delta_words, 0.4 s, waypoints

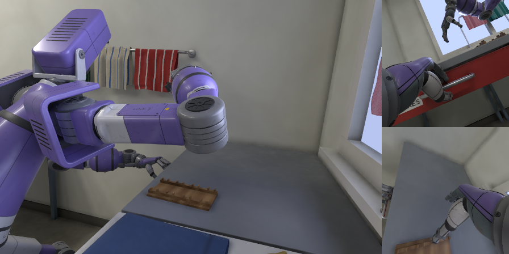R 40 215 820, -7 100 -6, 77 9 63, 96, tips 15 -12 123, 21 102 125, 4 106 125, -13 107 122. L -89 448 998, 64 61 -46, -61 77 17, 34, tips 15 -23 124, 21 -70 126, 4 -74 125, -13 -71 121. Base. Camera 1157, 1 21 98, 100 -6 0

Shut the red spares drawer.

R up 1 tipaway 0t500500500i500503499m500500500r500500500 L left 28 up 22 away 15 tipaway 0t500500500i500500500m500501501r500500500 B500500500
